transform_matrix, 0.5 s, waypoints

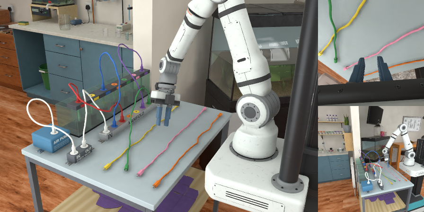R 463 16 94, -10 39 -92, -56 -78 -27, 26. Camera -60 984 671, 44 -79 -42, -87 -50 2
matrix: 0.821 -0.562 -0.099 0.463 -0.488 -0.782 0.388 0.016 -0.296 -0.270 -0.916 0.094; gripper: 0.026

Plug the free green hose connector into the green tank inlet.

matrix: 0.426 -0.835 -0.348 0.488 -0.564 -0.545 0.620 0.183 -0.707 -0.067 -0.704 0.063
